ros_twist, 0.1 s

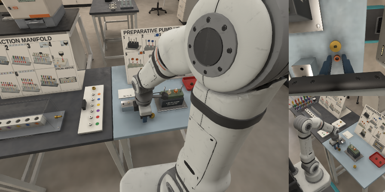R 369 90 864, 0 -1 -100, -100 -4 0, 27. Camera 2 139 1423, 67 -9 -74, -14 -99 0

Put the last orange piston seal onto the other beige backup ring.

twist: {linear: {x: 0.001, y: 0.000, z: -0.003}, angular: {x: 0.08, y: -0.01, z: 0.00}}
gripper: {position: 0.013}
